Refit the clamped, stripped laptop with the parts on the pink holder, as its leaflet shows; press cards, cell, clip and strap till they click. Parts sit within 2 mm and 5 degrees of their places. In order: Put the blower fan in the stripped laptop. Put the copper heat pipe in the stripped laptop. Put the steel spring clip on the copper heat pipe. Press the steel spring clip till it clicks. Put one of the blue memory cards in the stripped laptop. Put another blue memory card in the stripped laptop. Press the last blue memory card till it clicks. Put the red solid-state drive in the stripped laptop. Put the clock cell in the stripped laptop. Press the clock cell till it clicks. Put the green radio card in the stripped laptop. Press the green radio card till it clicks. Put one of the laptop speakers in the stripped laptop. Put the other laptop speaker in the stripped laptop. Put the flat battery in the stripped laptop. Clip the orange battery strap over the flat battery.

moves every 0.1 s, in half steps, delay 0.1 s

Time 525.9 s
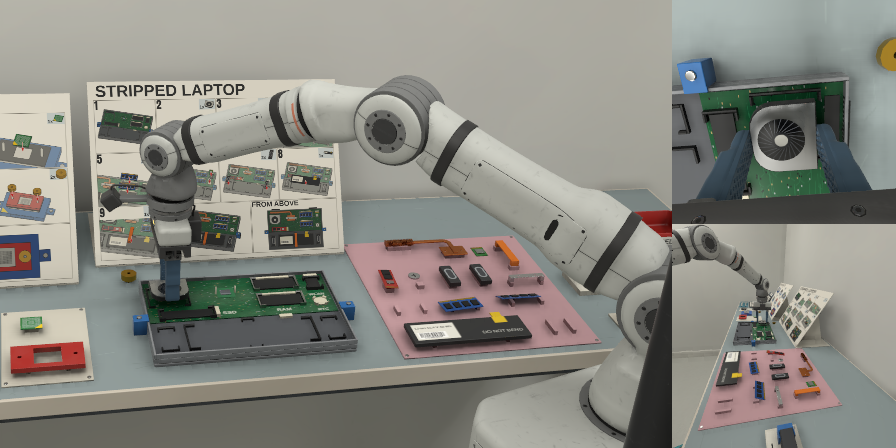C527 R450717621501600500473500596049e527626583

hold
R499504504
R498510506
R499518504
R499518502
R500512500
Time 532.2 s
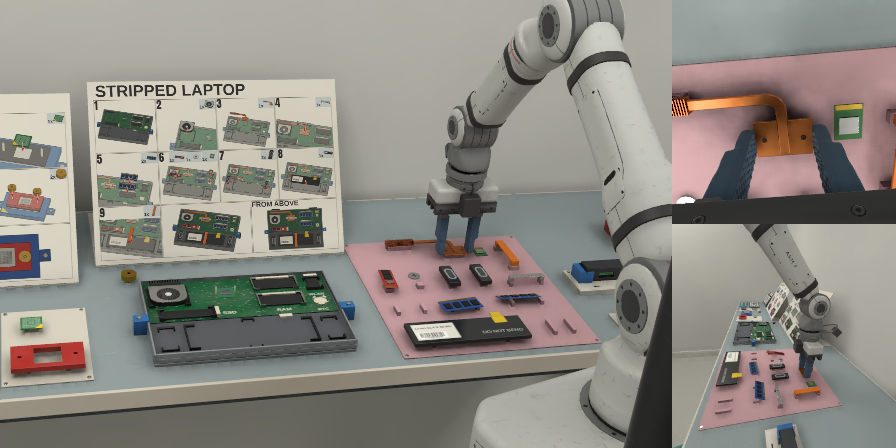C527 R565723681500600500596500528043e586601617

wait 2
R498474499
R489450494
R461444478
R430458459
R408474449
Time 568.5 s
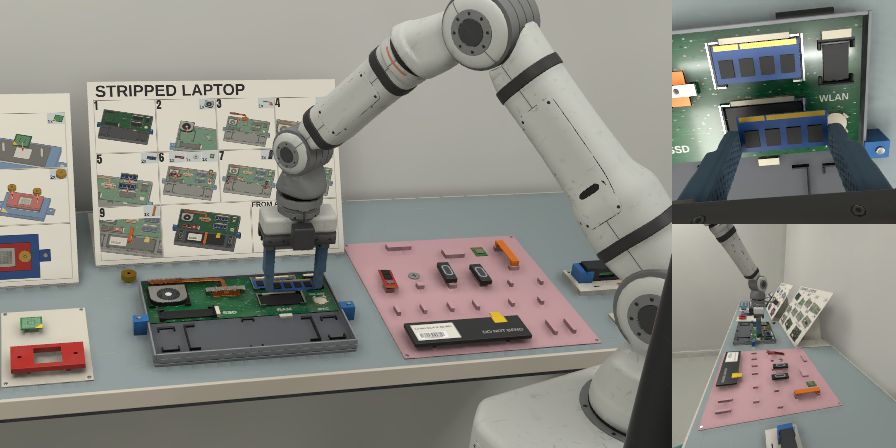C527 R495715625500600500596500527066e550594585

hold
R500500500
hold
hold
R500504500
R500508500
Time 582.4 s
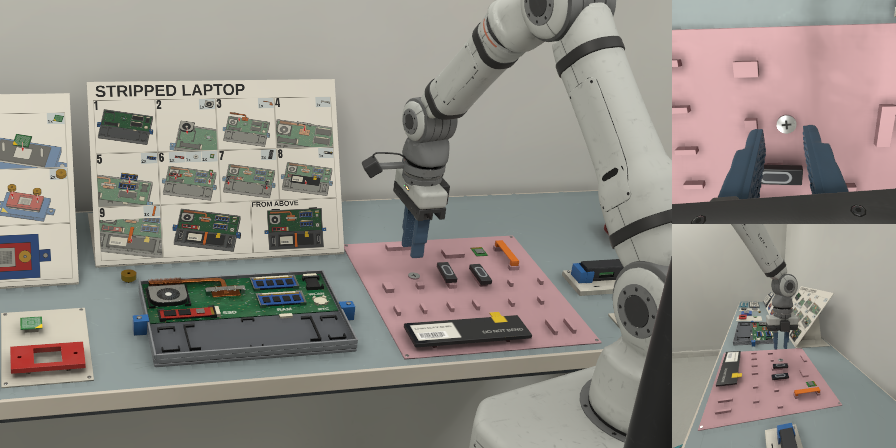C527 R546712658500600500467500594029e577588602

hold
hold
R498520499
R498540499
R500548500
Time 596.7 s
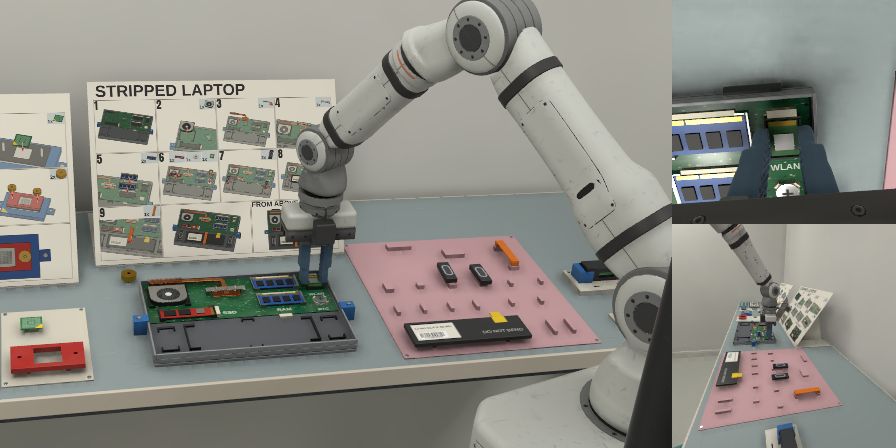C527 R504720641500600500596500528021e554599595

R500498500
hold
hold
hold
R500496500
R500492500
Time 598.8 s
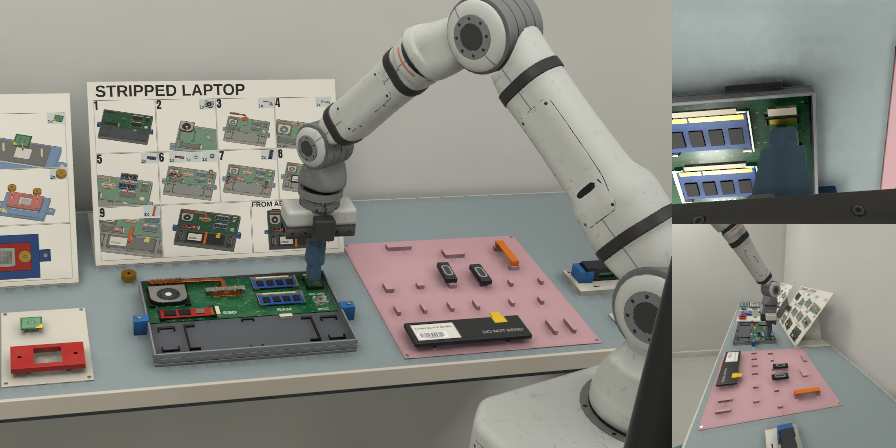C527 R504719641500600499596500528000e554598595

R500518500
R500522500
R500524500
hold
hold
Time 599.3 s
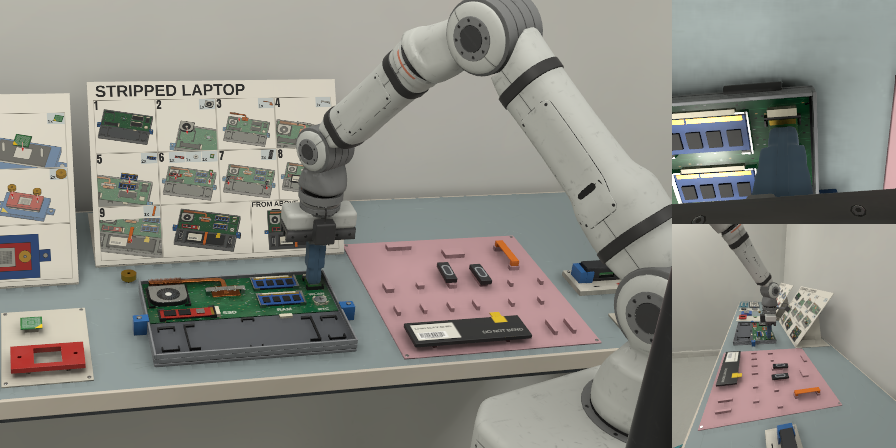C527 R504720641500600500596500528000e554599595

R500524500
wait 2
R500498500
R506472502501500498528
R535448510
R568438517
R593454526
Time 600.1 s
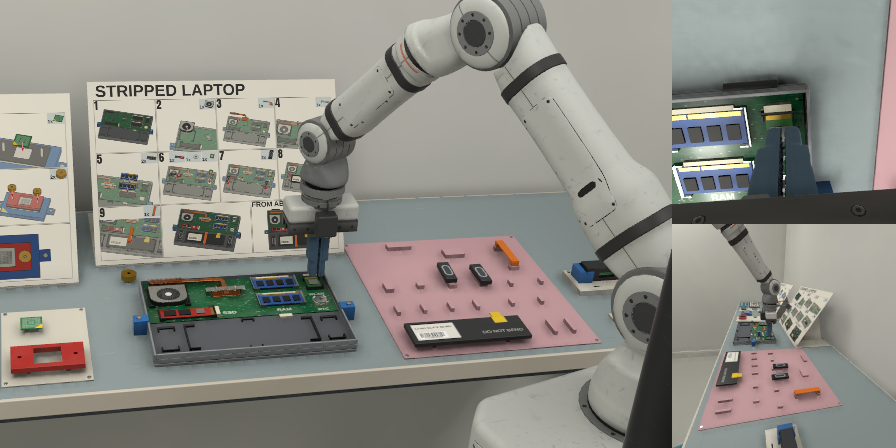C527 R507715641501600500596499528007e557595594

R602474529
R608486531
R610490531
R610494531
R610500530
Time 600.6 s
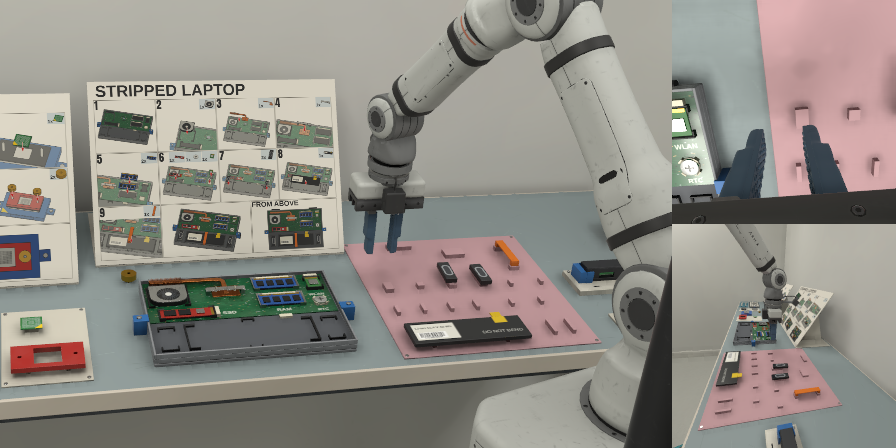C527 R533708649500600500596500528028e572586595

R610506530
R610512530
R606514530
R600516528
R581512524
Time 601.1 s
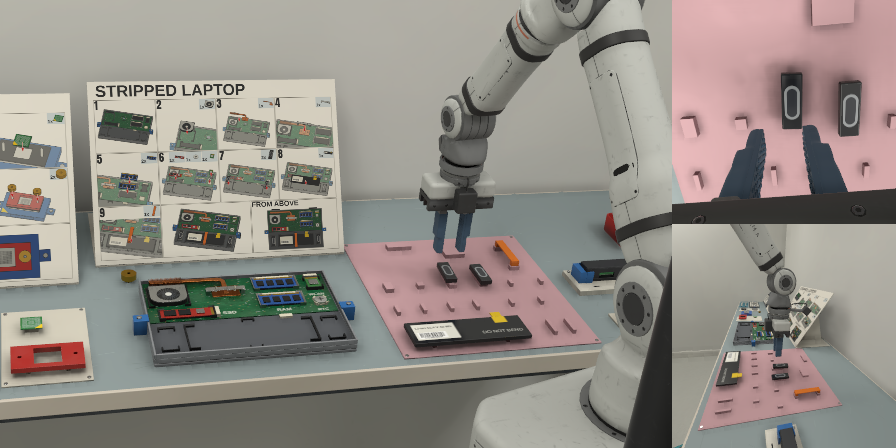C527 R562710657500600500596500528028e586583599

R558510516
R529504508
hold
hold
hold
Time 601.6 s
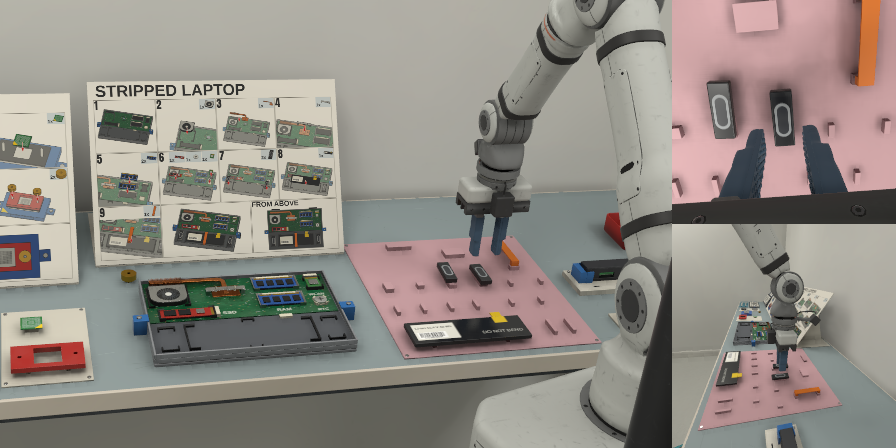C527 R575712660500600500596500528028e592584602

R500518500
R501534498500502500500
R499542497
R498534499
R500528500
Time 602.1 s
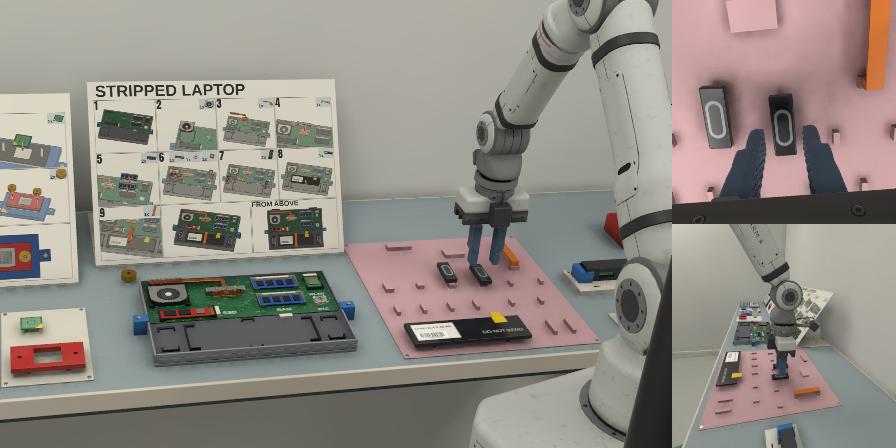C527 R575717660501600500596500527028e591586605

R500522500
R500512500
hold
hold
R500500500500500500472
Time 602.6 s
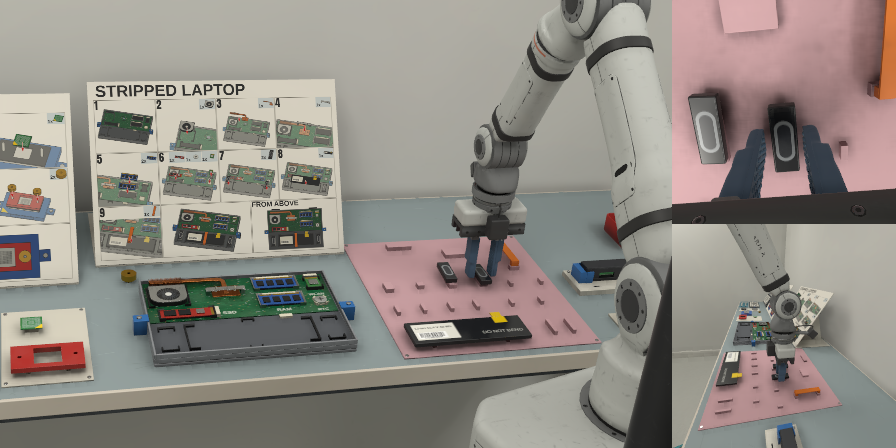C527 R574722660500600500596500527028e590589608

hold
hold
hold
hold
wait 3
R499474497
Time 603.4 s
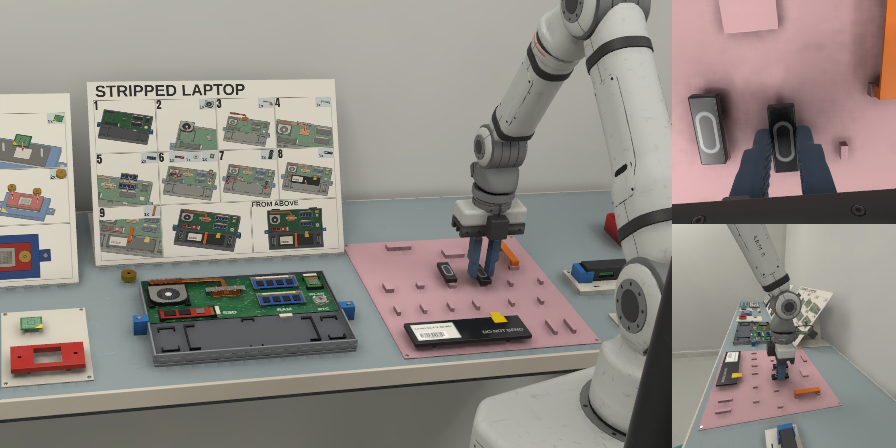C527 R574722660500600500596500527019e590589608

R494452494
R469446474
R442456455
R423468440
R419478434
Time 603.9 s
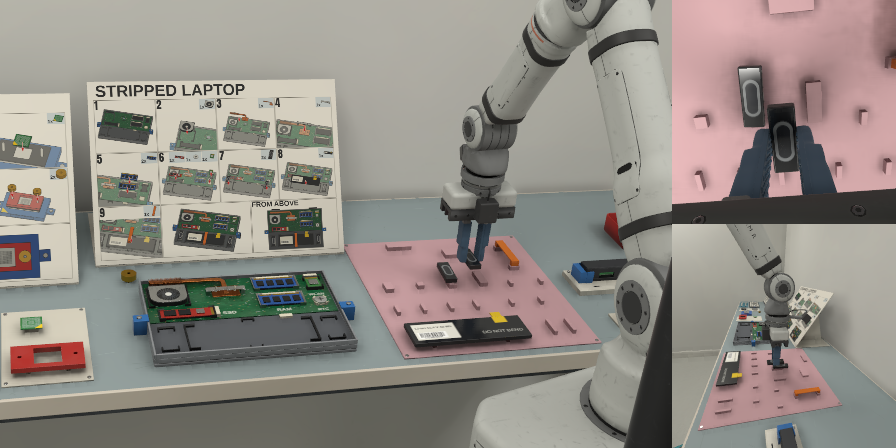C527 R566712654501600500596499527019e589583600

R420486432
R418490432
R418494432
R418498432
R417504433
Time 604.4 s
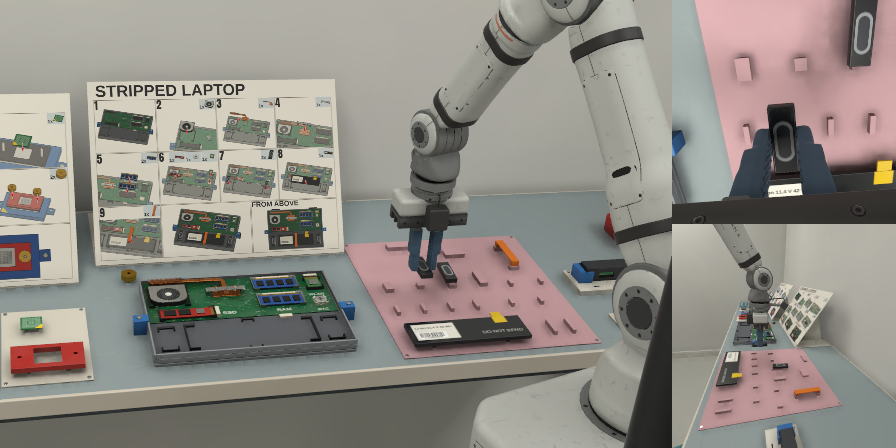C527 R545709636501600500596499527019e579579589

R418508432
R418512432
R419514434
R420518437
R425522440
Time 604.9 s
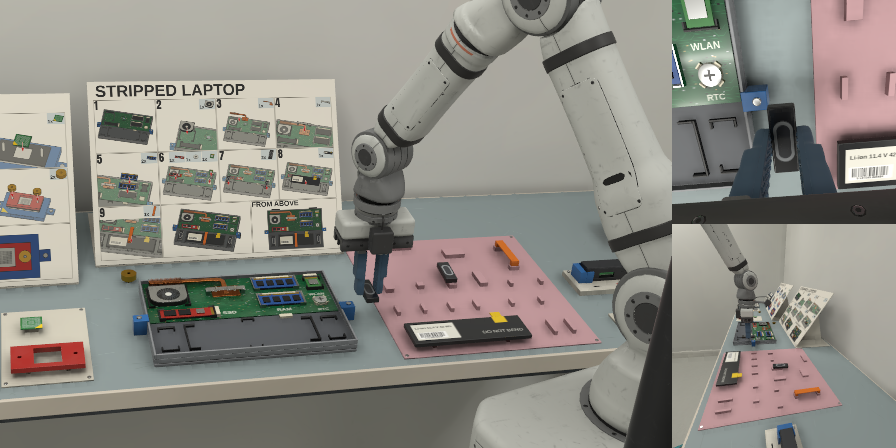C527 R523712619501600500596499527019e567580581

R446528454
R467528472
R486518487
R495506496
hold
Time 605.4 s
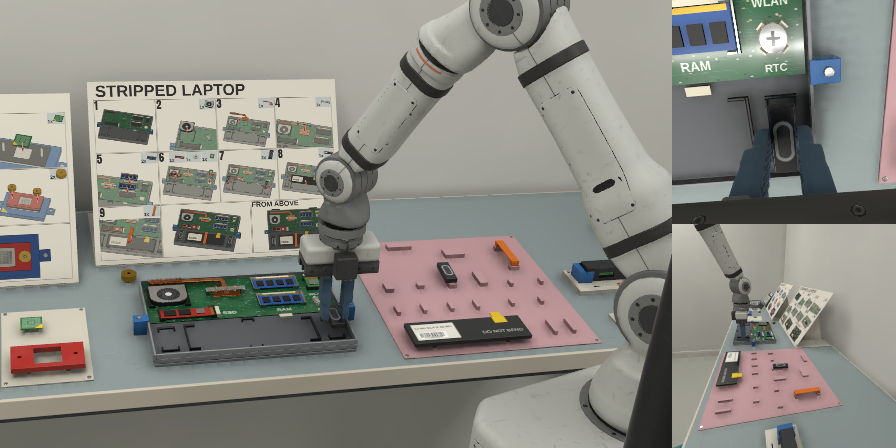C527 R513717610500600500596500527019e558585578

hold
hold
R500508500
R500518500
R500524500
R500520500
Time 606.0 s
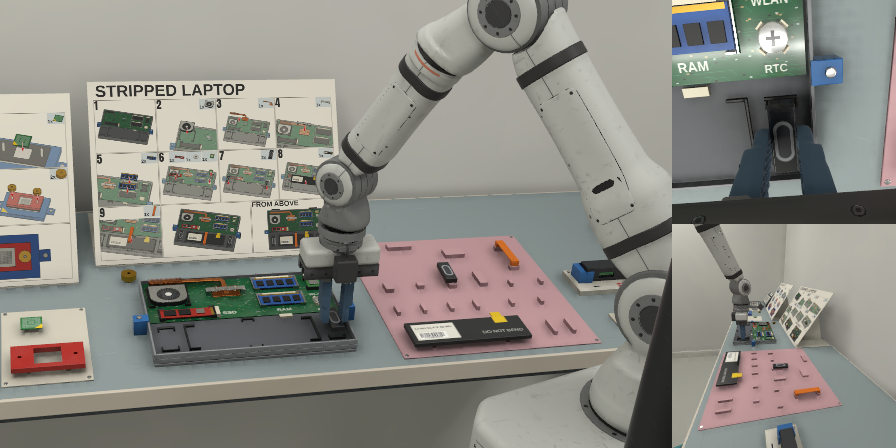C527 R513719610500600500596500527019e557586579

R501512498
hold
hold
R502510501502500501500
R502512501
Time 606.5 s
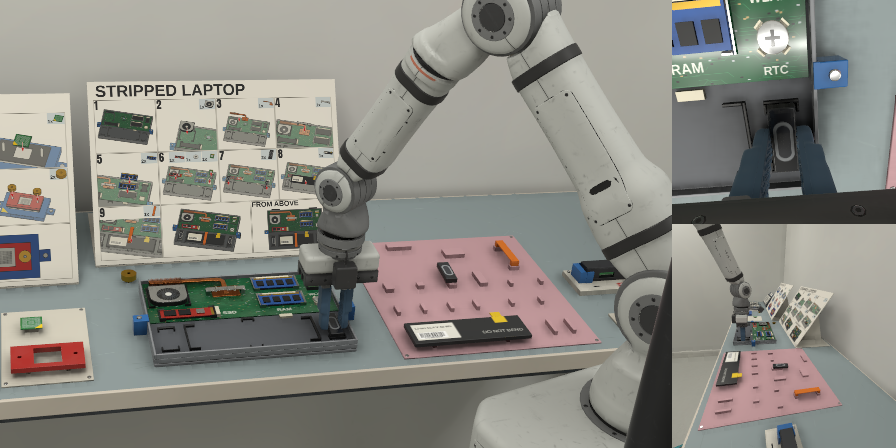C527 R513721610500600499596500527019e556587580

hold
hold
hold
R500504500502500501510
R500500500502500501505
hold
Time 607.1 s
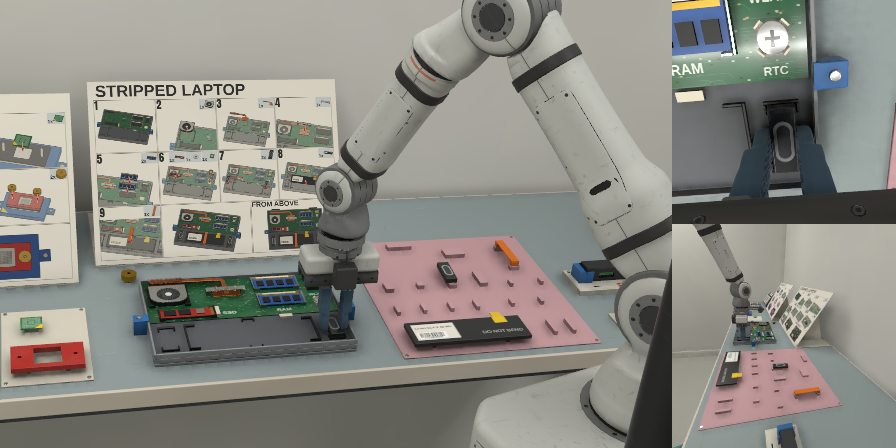C527 R513721610500600499596500527019e556587580

hold
hold
R502494501
R502474501
R506454506500500500504
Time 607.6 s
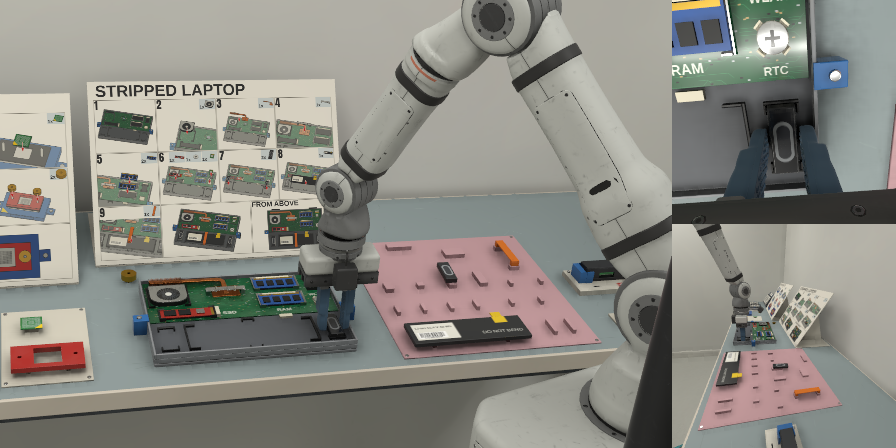C527 R513721610500600500596500527024e556587580

R524446527
R546450550500502500500
R563464568
R569478575500502500500
R573488576501502498500
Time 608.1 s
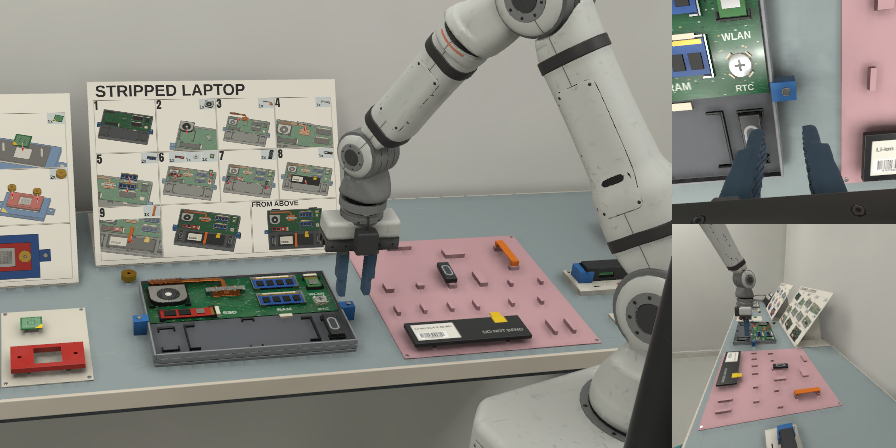C527 R521710619499600500596501526028e566580580

R573492576501504498500
R573496576
R573500578500502500500
R573508578500502500500
R573512576
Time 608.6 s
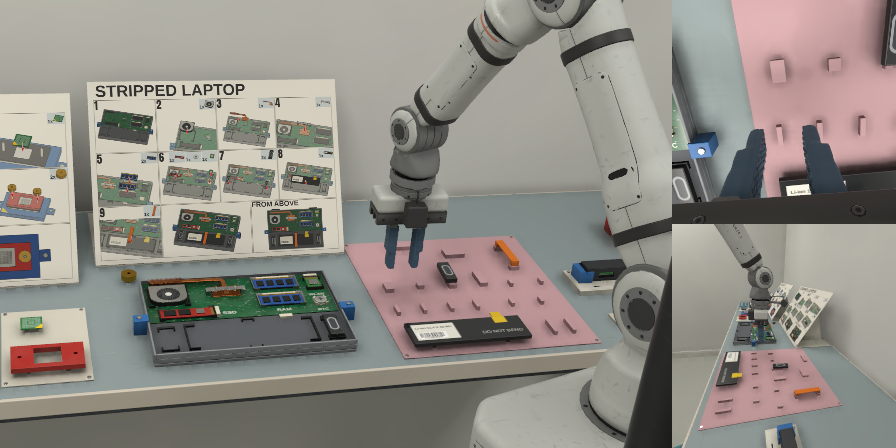C527 R540708639500600500597500524028e576580589

R572516573501502498500
R568516568
R553512554501502498500
R538508538
R519504519
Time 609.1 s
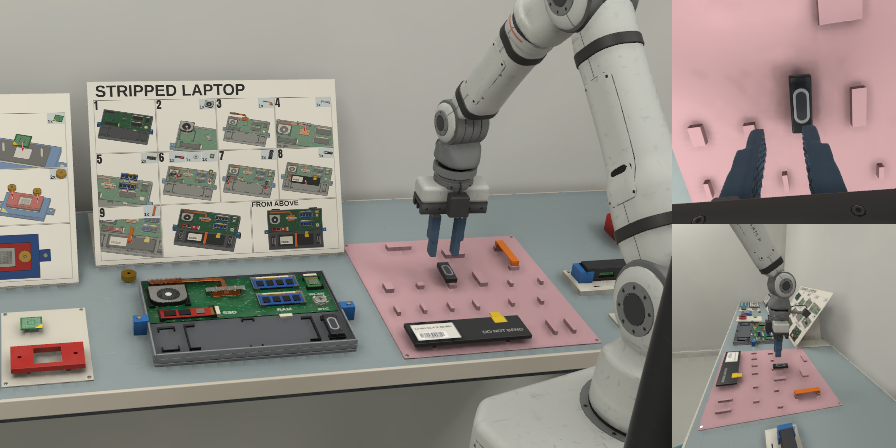C527 R558711657500600499597500523028e584585601

hold
R500498500502502501500
hold
R500500500500500500500
hold
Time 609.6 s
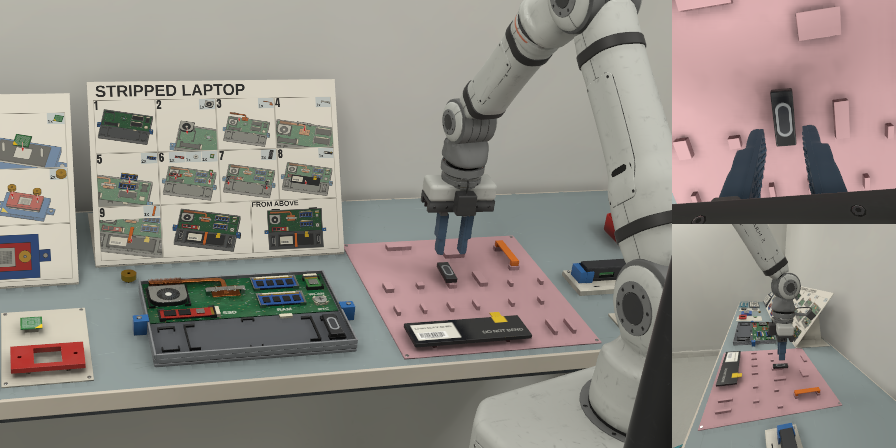C527 R560712659500600500598500521028e585585602

hold
R500516500
R500534500
R500540500
R500534500
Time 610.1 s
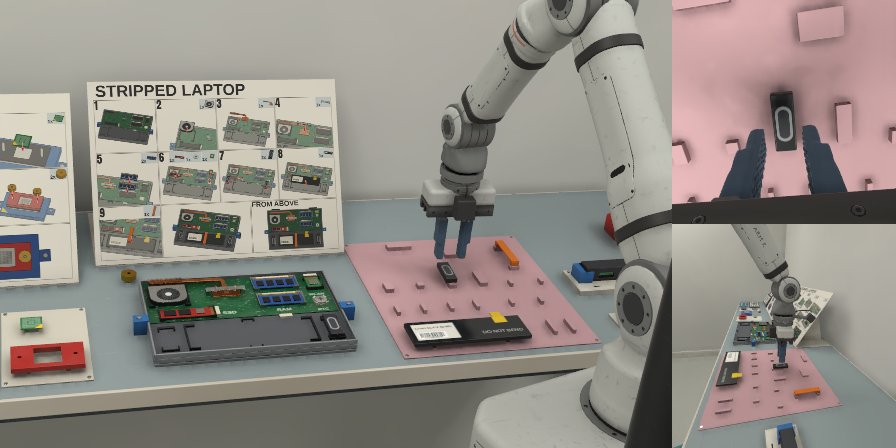C527 R560715659500600500598500522028e584587604

R501526498
R501522498
R500512500
hold
hold
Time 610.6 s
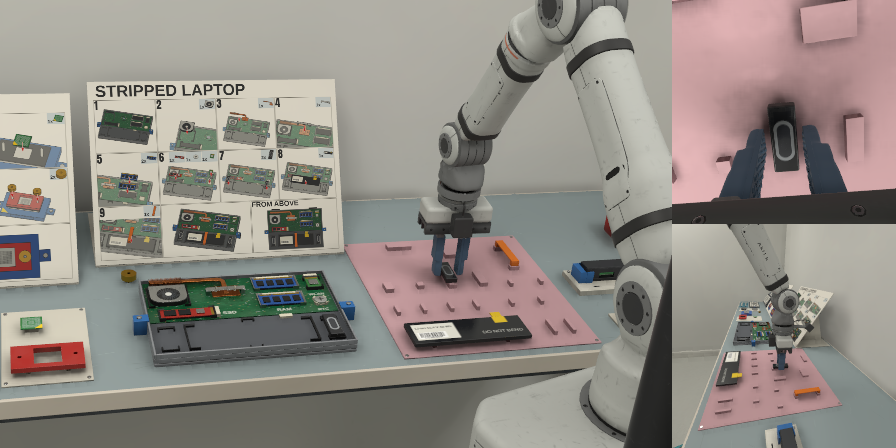C527 R560722659500600500598500522028e583591607

R500500500500500500472
hold
hold
hold
hold
hold
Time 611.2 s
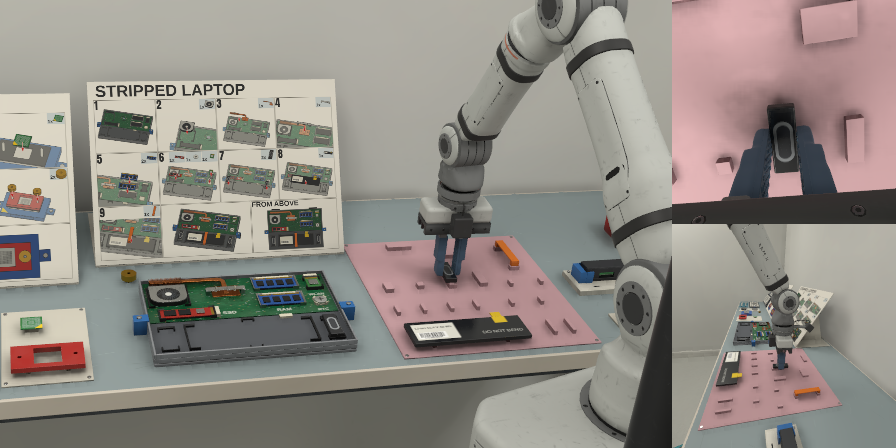C527 R560722659500600500598500522019e583591607

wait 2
R496472499
R487446494
R459444473
R427462454500498500500
R404478441
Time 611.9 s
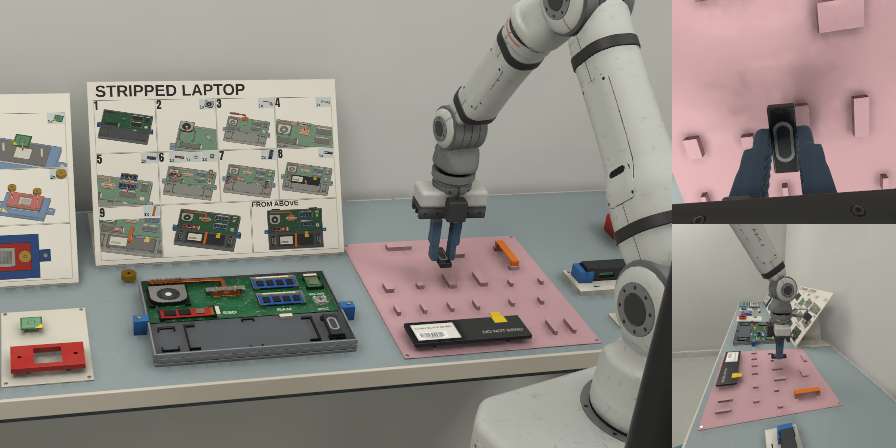C527 R555713656500600500598500522019e582586602

R401486438
R401488436
R401490438499498502500
R401492438
R401494436
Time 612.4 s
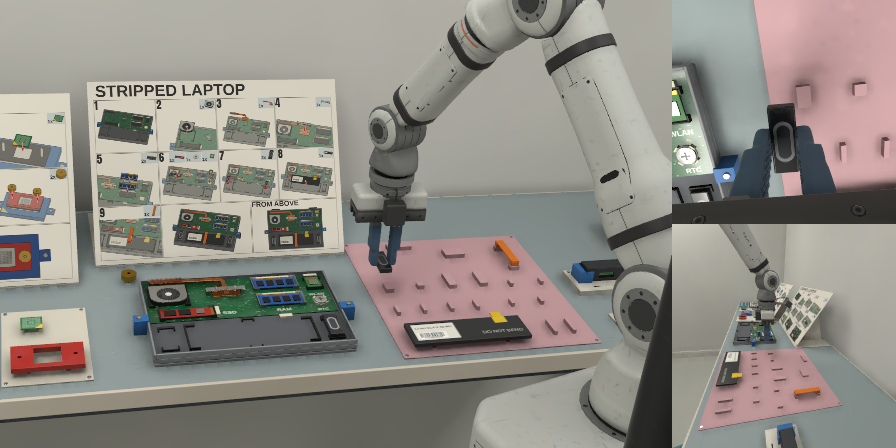C527 R529710640500600500597500524019e571584592

R401494436500498500500
R401496438
R401498438499498502500
R401502438499498502500
R401504436
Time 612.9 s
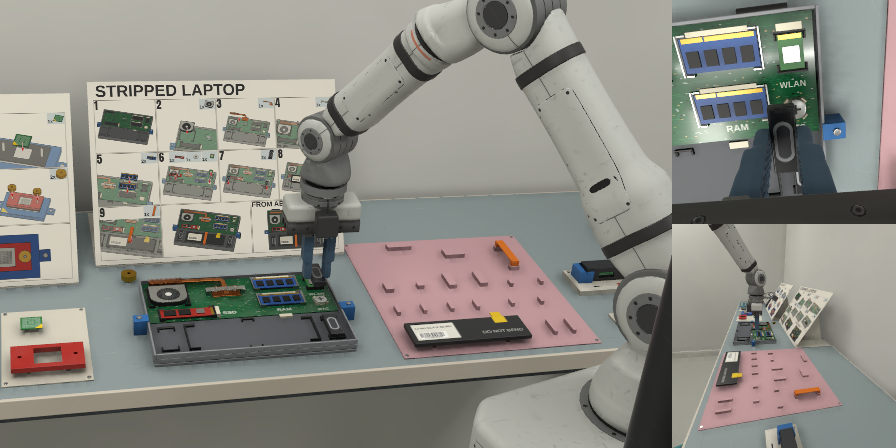C527 R503709624500600500597500525019e558587583

R401506438
R401508438497498501500
R401510438
R401510438500498500500
R401510438
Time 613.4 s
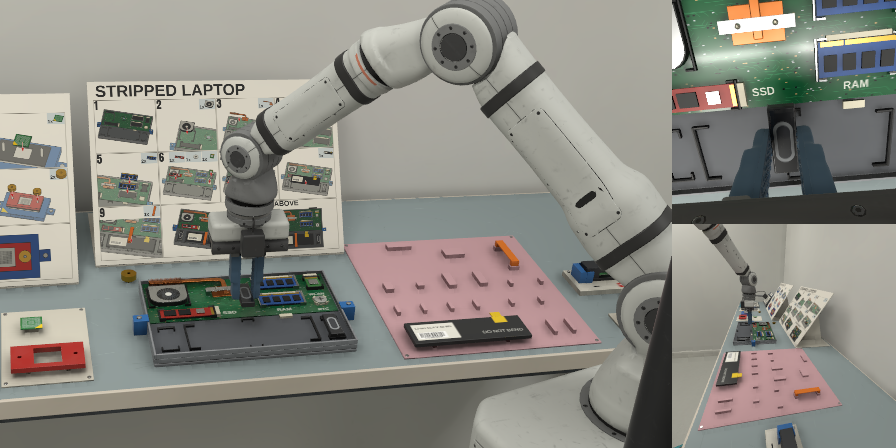C527 R477711608500600500597500526019e544595576

R403514439499498502500
R410518442499498502500
R433524456
R457528472
R481520489
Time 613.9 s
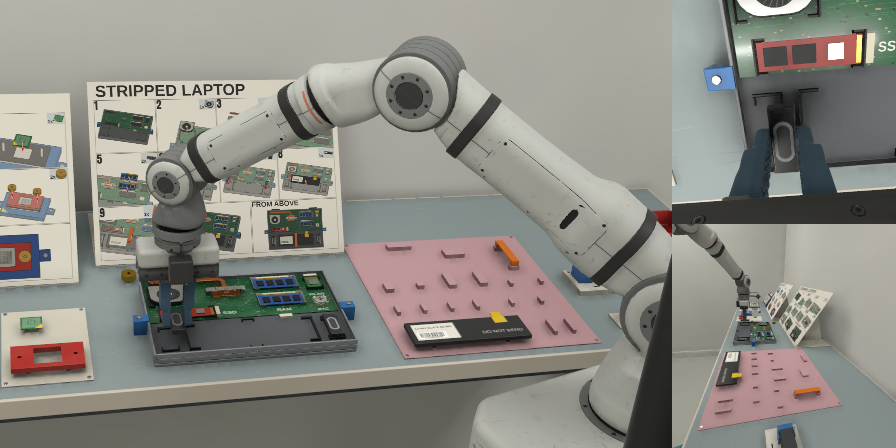C527 R455715594501600500596499527019e530608569

hold
hold
hold
R500500500
hold
R500504500
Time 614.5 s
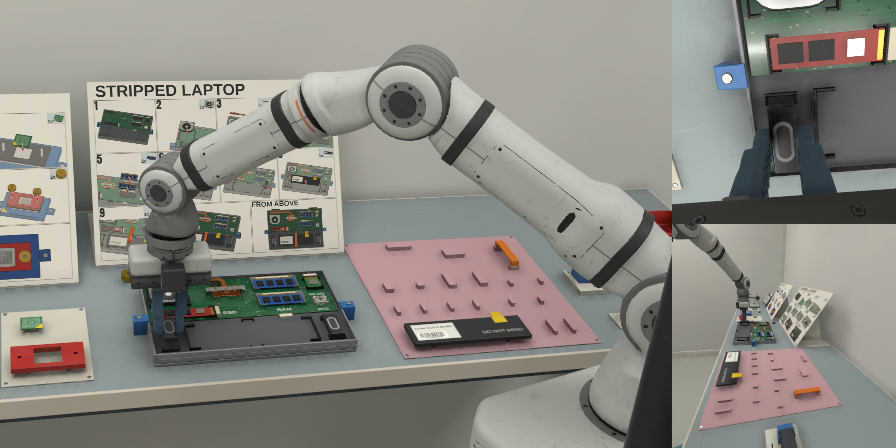C527 R453717593500600500596500527019e528611568

R499512502
R499520504
R499520502
R500516500
hold
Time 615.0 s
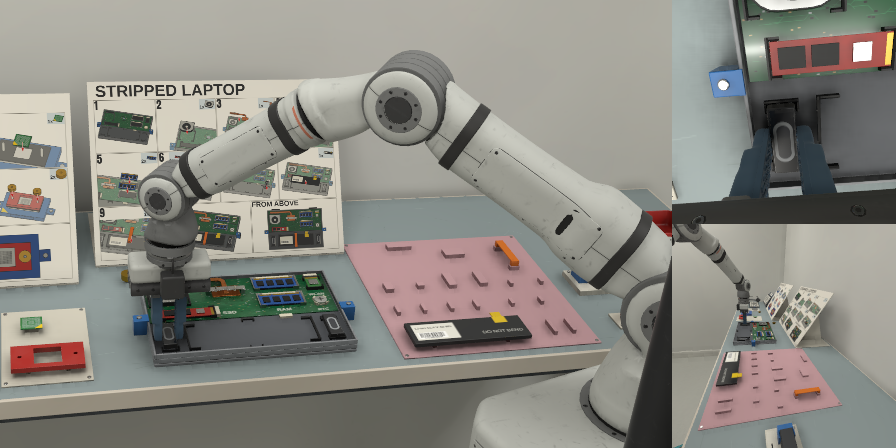C527 R453720594500600500596500527019e527613569

hold
R500512500
R500514500
R500516500
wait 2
R500508500
R500502500
R500496500
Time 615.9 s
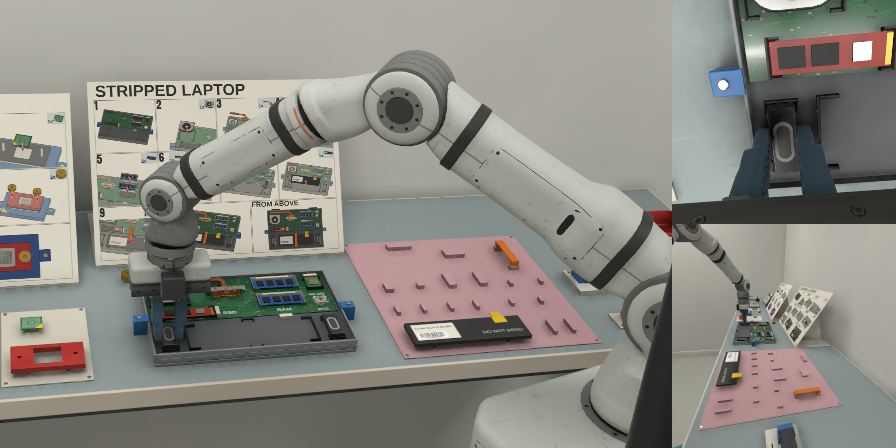C527 R453721594500600501596500527019e527613569

R500492500
hold
hold
R500504500
R501508498
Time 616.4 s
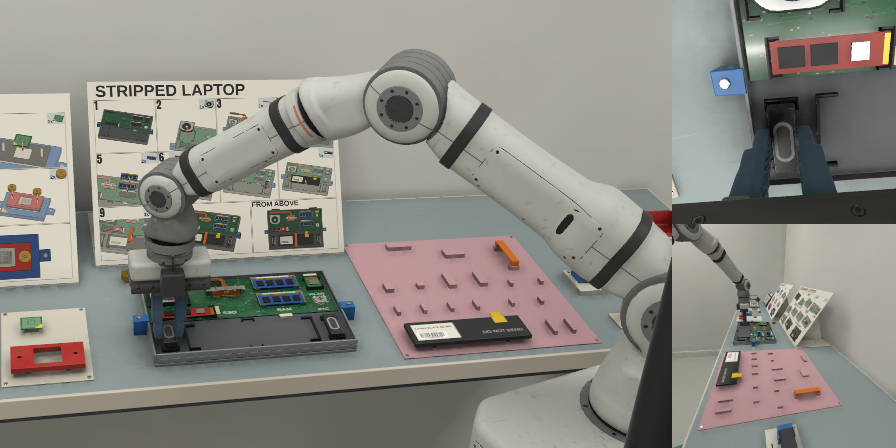C527 R453720594500600500596500527019e528613569

R501512498
R501512498
hold
hold
R500510500
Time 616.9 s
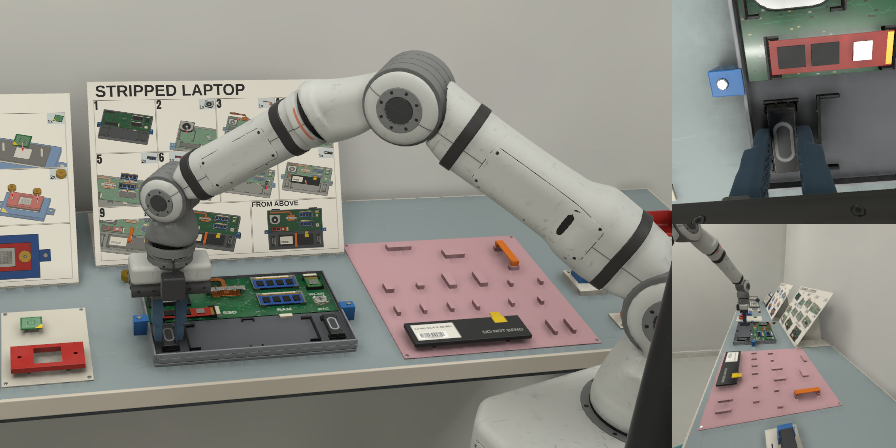C527 R453721593500600500596500527019e527614569

R500512500
hold
hold
R500506500500500500510
R500500500500500500505
hold
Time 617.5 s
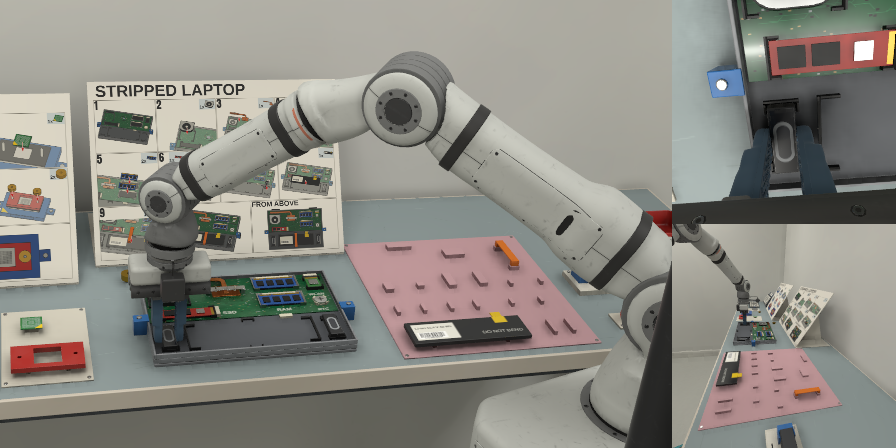C527 R453721593500600500596500527019e527614569

hold
hold
R500494500
R504472501
R510450501500498500540
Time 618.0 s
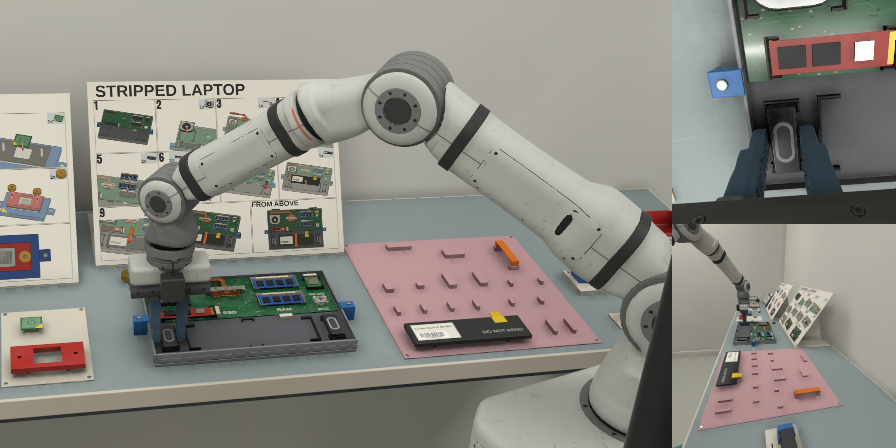C527 R453721593500600500596500527024e527613569

R536446506500488500540
R563458513500476500540
R585474519500466500540
R595484520500462500533
R599490519500462500500
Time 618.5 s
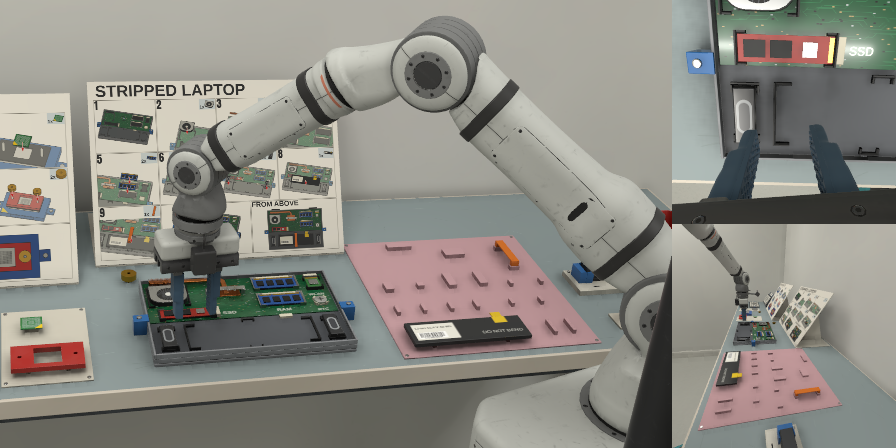C527 R465710596500600500591500541042e536600569

R601490520500462500500
R601492520501462498500
R601492520501462498500
R601494520501460498500
R601494520500460500500
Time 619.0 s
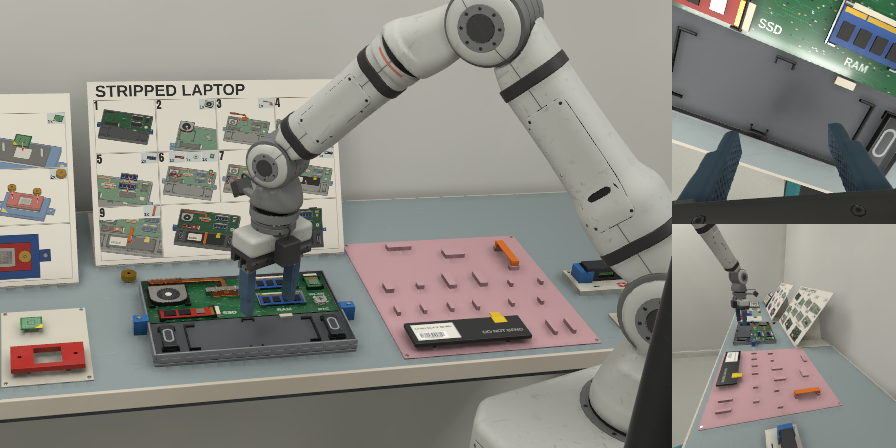C527 R491708601500600500571500570066e551586571

R598498521500462500500
R598498521501462498500
R601500520501462498500
R601502520501462498500
R601504520500462500500
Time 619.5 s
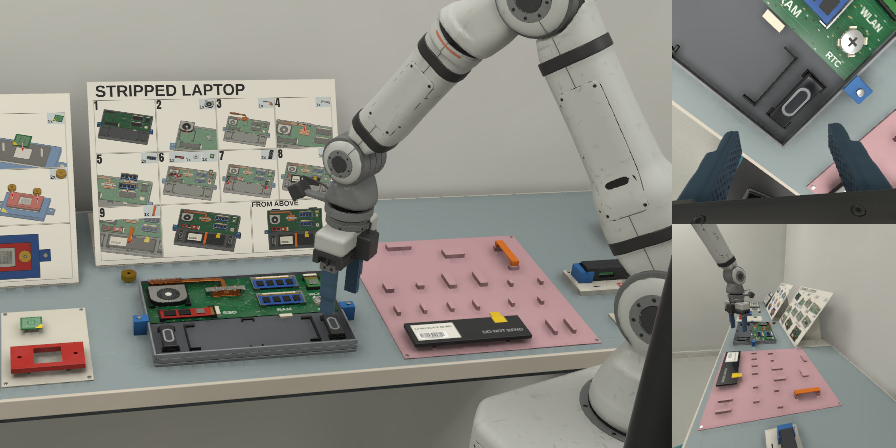C527 R517708606499600500543500590066e565578573

R598506521500460500500
R601506520501460498500
R601508520501462498500
R601510520501462498500
R600510522501462498500
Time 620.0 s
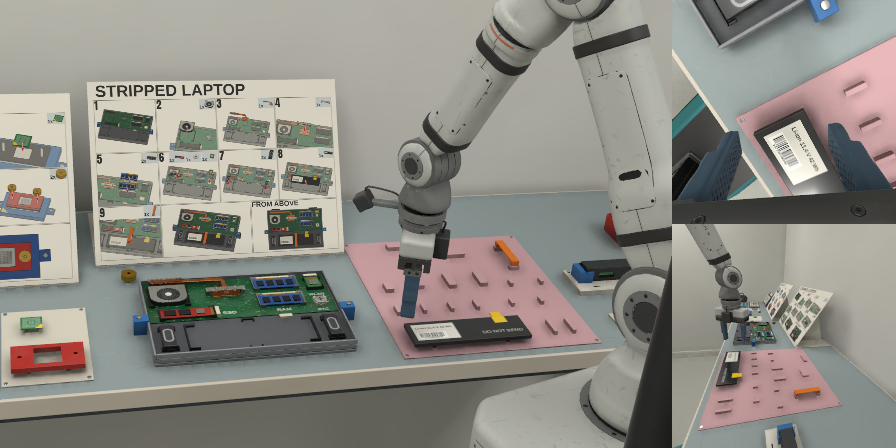C527 R543710611499600500509500600066e578573576

R599510519501462498500
R593510517500464500500
R575506515500470500500
R553504512501478498500
R526502505
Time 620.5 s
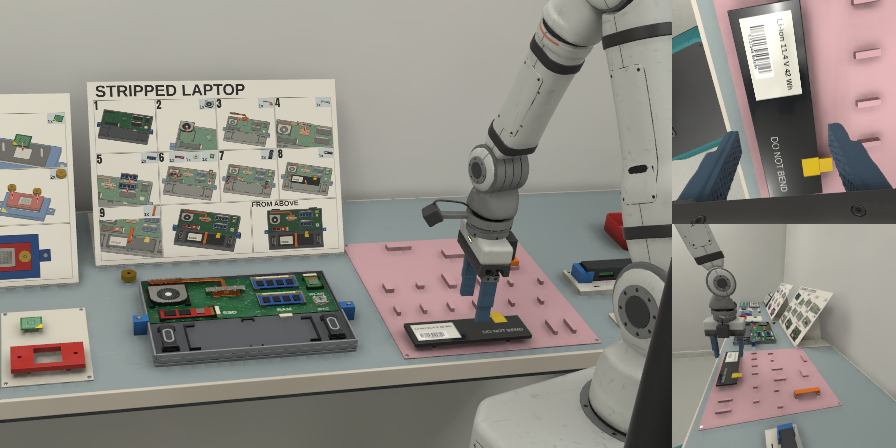C527 R567712616499600500477500597066e589571580

hold
R500500500500500500500
hold
hold
R499518502
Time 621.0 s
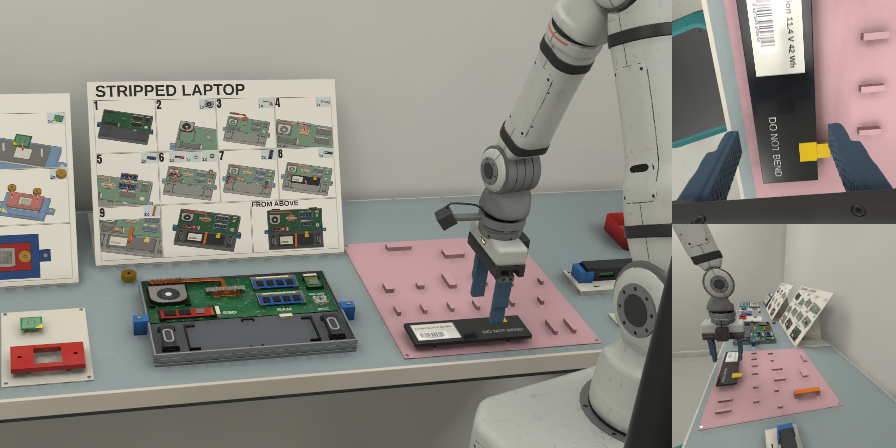C527 R571713617500600500473500596066e590571581

R497534501
R498540499
R500534500
R501528498
R500522500
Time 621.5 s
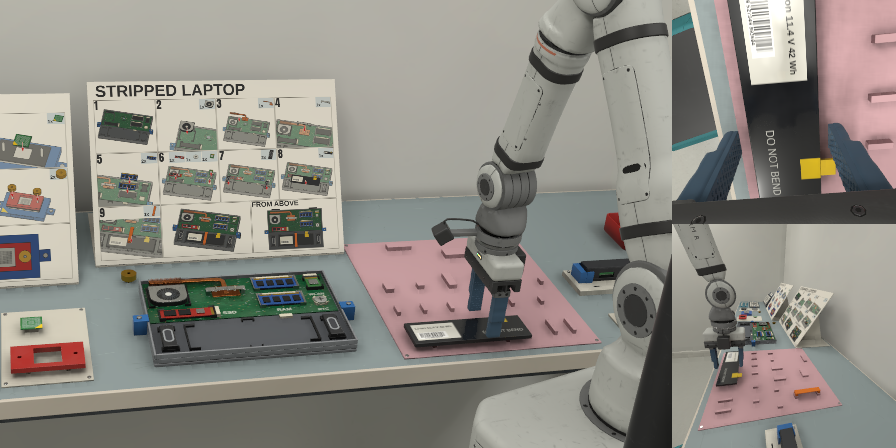C527 R571720617500600500473500596066e587575587

hold
hold
hold
R500500500500500500460
R500500500500500500460
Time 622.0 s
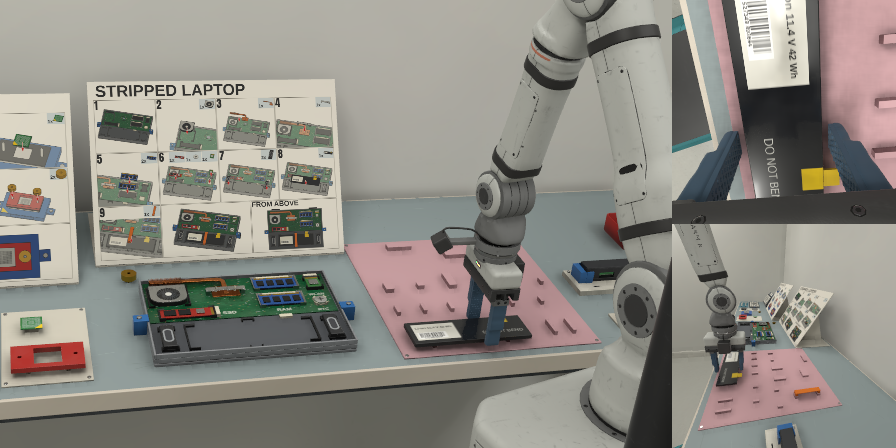C527 R571723617500600500473500596066e585577590

R500500500500500500460
R500500500500500500460
R500500500500500500490
R500500500500500500490
R500500500500500500490
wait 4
R498474499
